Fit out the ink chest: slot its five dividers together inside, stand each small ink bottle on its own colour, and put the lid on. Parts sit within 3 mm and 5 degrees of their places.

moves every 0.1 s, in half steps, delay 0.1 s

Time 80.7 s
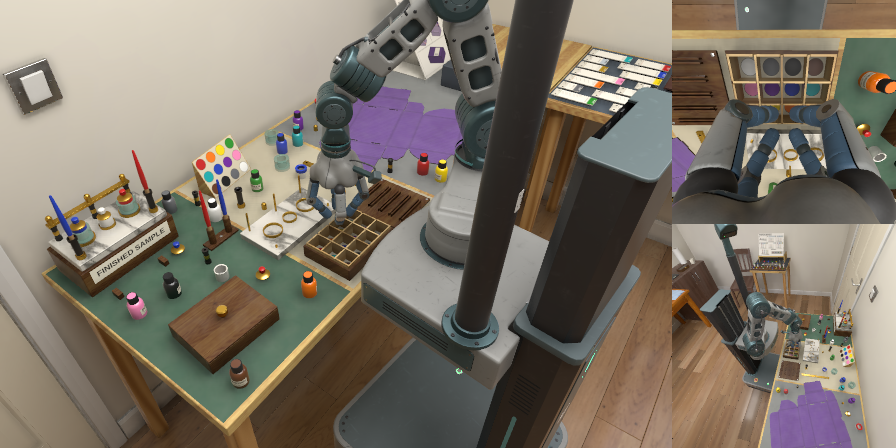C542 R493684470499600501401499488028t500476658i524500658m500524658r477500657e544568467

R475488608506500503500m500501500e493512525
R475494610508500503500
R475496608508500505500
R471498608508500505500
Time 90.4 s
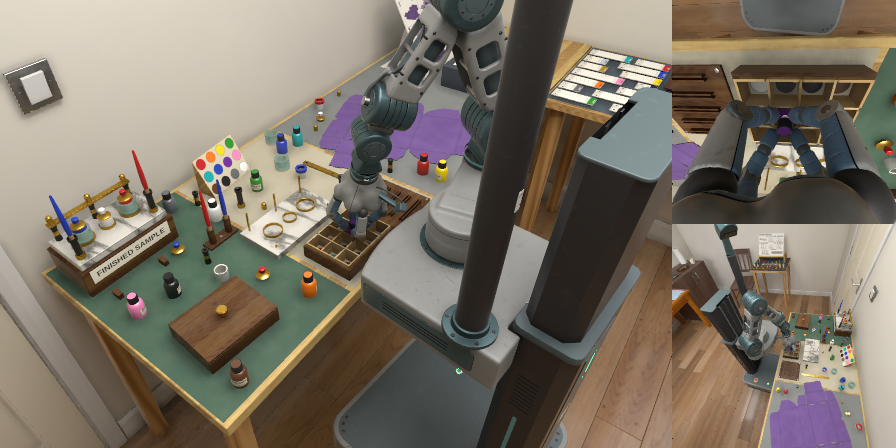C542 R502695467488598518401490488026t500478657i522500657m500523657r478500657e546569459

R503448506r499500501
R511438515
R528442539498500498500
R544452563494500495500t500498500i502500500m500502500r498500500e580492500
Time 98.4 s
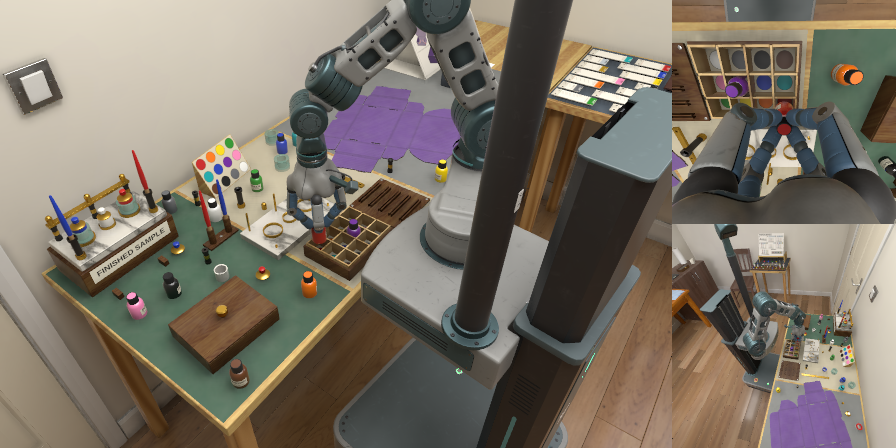C542 R482686459500600500401500488015t500483657i517500657m500517658r483500657e536572464

R500534500t500513493i481500490m499479488r521500488
R500530500t500515492i479500488m499477486r523500486
R500524500t500513493i482500490m499479488r521500488
R500516500t500512494i484500491m499481490r519500490
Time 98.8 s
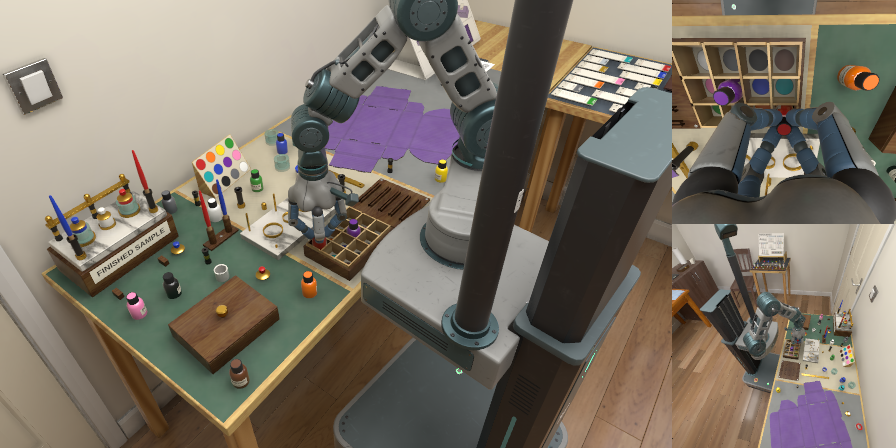C542 R482693459500600500401500488014t500483657i517500656m500517657r483500657e531574464

R500508500t500510495i486500492m499483491r516500491
R502504500t500505498i493500497m499491496r508500496
R502504500t500501500i499500500m500499500r501500500
Rt500498500i502500500m500502500r498500500
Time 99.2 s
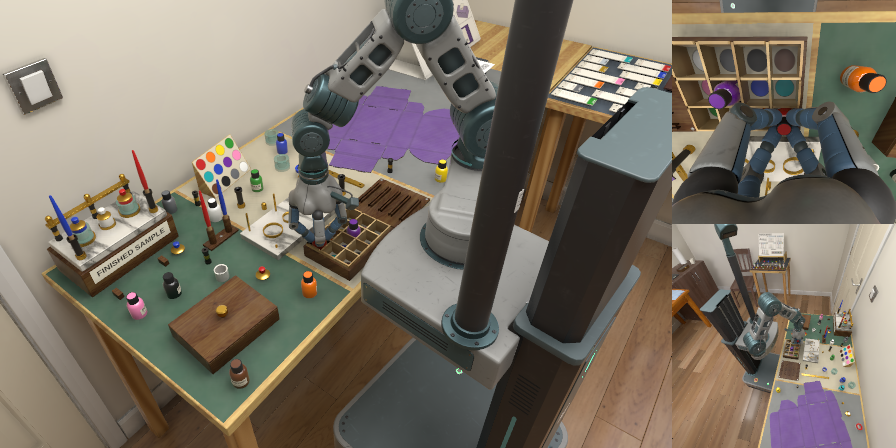C542 R482695459500600500401500488016t500483657i518500657m500517658r483500658e529575464

Rt500496500i504500500m500504500r496500500
Rt500496499i504500499m500504499r496500499
hold
Rt500498500i501500500m500503500r497500500
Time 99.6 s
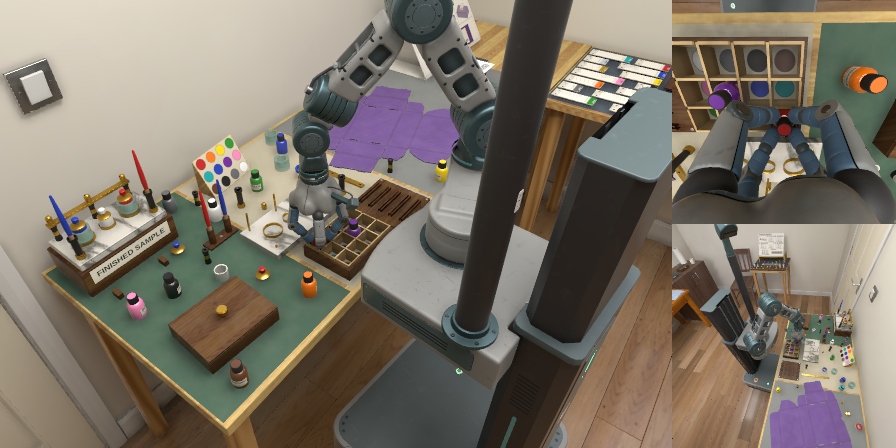C542 R483695459500600500401500488024t500479657i522500657m500521658r479500657e529575464

R500492500i501500501
R500478500m500501500
R498462496t500499500
R497448492
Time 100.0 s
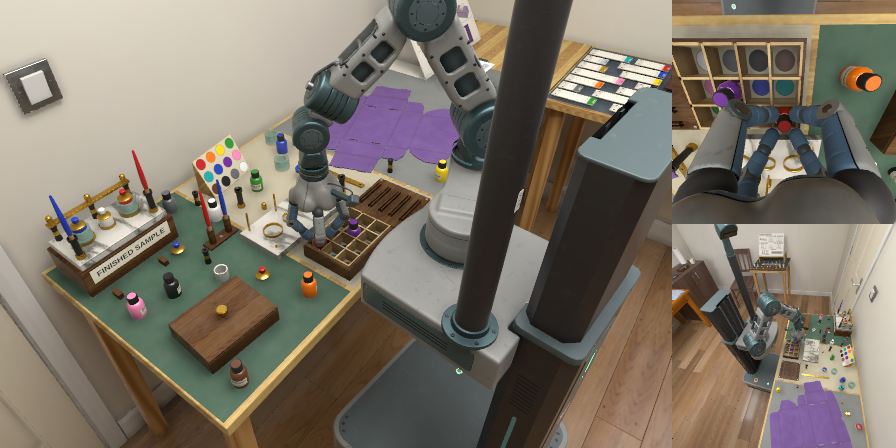C542 R483692459500600500401500488027t500477657i523500657m500523658r477500657e530574464

R495444473
R491452447
R488466422t500498500i502500500m500502500r498500500
R483482406
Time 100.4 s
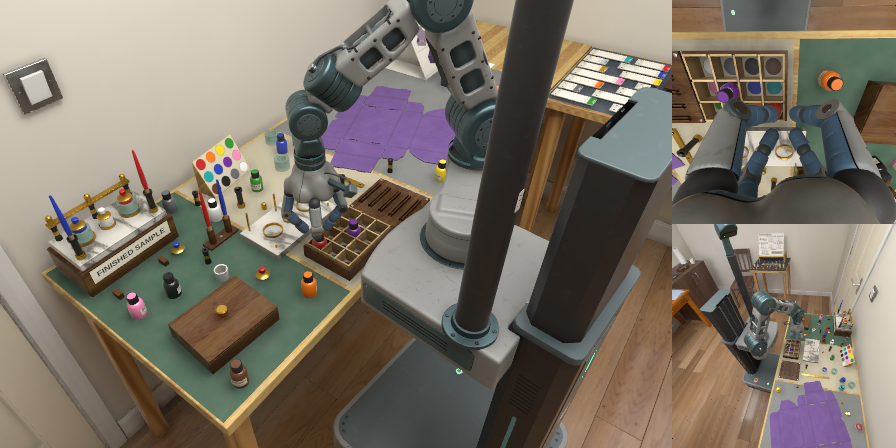C542 R481681451500600500401500488028t500476657i523500657m500523657r477500657e536571463

R485502408t500499500e460502474
R486524422
R489536447
R497538470
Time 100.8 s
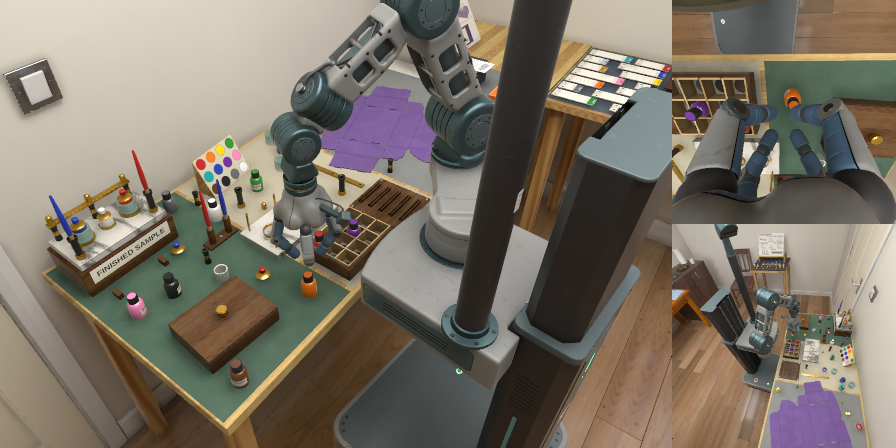C542 R478683433500600500401501488031t500475657i525500657m500525657r475500657e529571457

R499530488
R498522498
R500512500
R502506500
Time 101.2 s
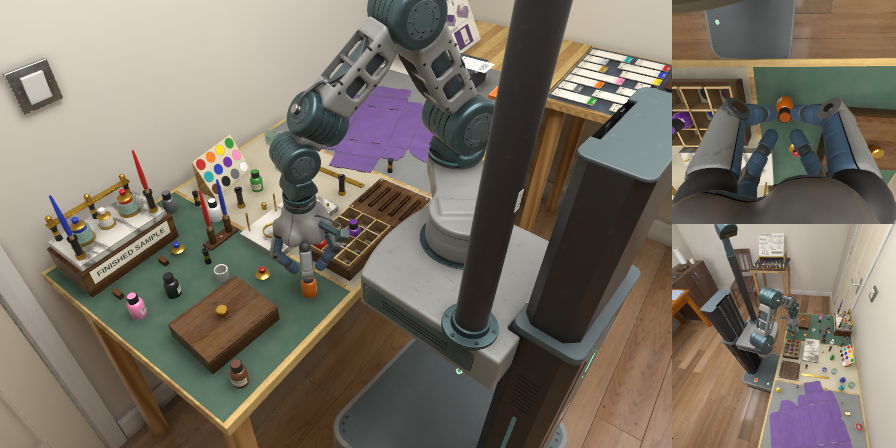C542 R478689430500600500401500488031t500475657i525500657m500525657r475500657e524574454

R500504500
hold
hold
hold
R500506498
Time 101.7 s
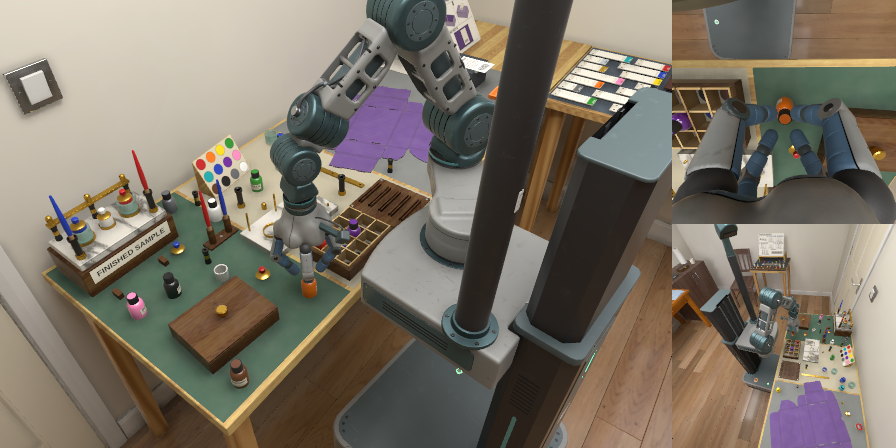C542 R478690430500600500401500488031t500475657i525500657m500525657r475500657e523574453

R498514498
R500520498
R500524500t500504500i495500500m500495500r505500500
R500522500
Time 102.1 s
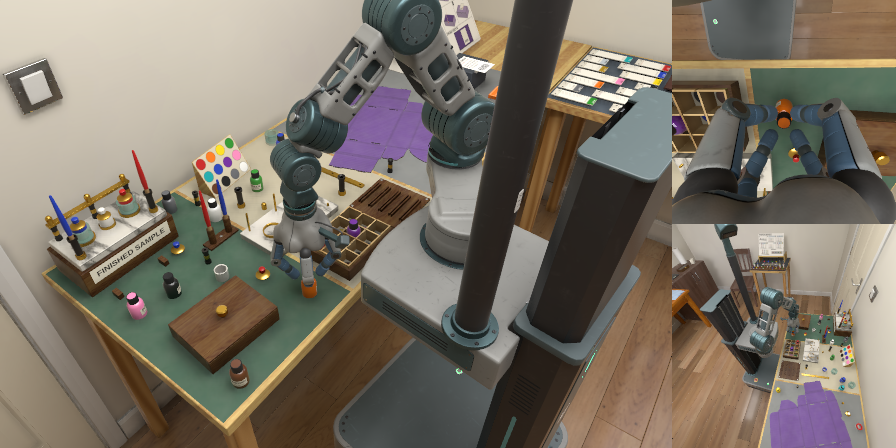C542 R478693430500600500401500488031t500475657i525500657m500525657r475500657e521575452

R500516500t500504500i495500500m500495500r505500500
R500508500t500504500i495500500m500495500r505500500
R500504500t500504500i495500500m500495500r505500500
Rt500505500i495500500m500495500r505500500
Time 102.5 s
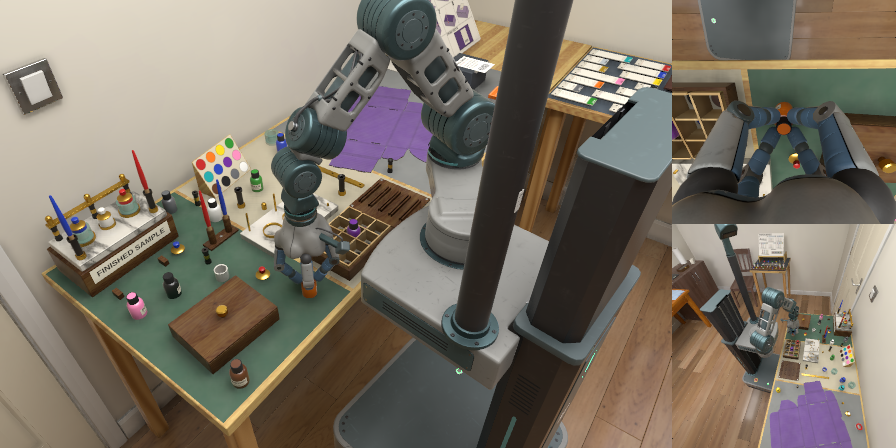C542 R478696430500600500401500488019t500481657i519500658m500519658r481500658e519577451

Rt500502499i496500498m500496498r504500498
Rt500507496i488500493m500488493r513500493
Rt500512493i480500488m500480488r521500488
R500498500t500514492i478500487m500478487r522500487
R500484500t500513493
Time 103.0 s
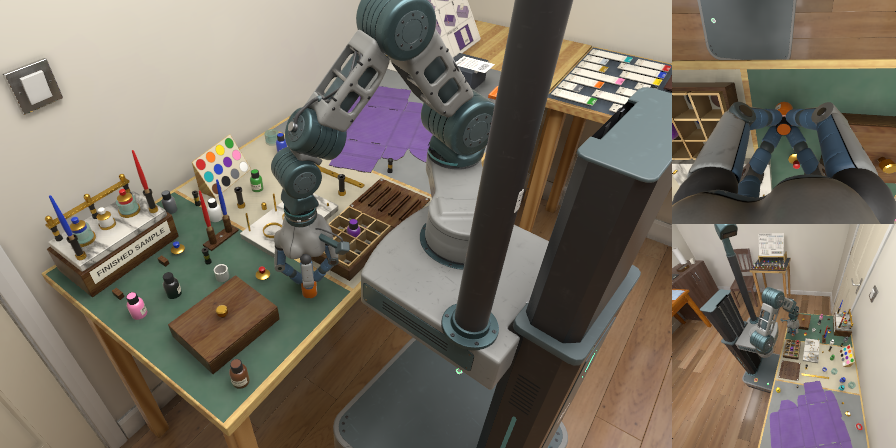C542 R477696430500600500401500488015t500483657i517500657m500517657r483500657e519577451

R500468500
R502446502
R503428508
R509418527
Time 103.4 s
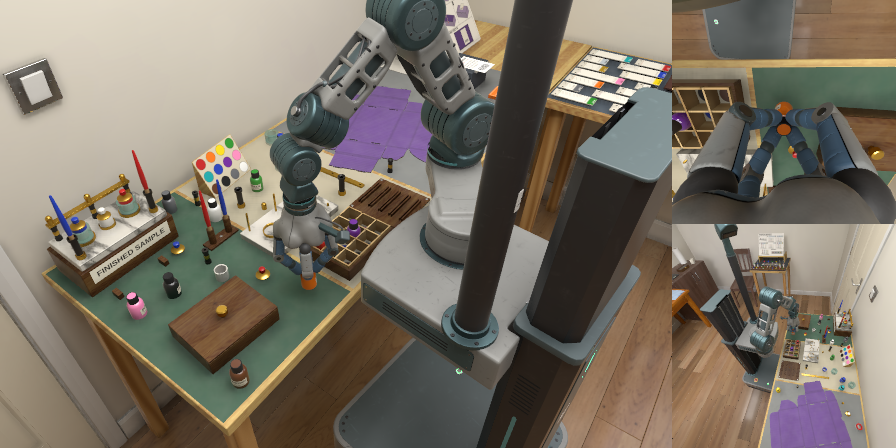C542 R478688430500600500401500488015t500483656i517500657m500517657r483500657e523574453

R515418550
R521432570
R526450585
R528472595
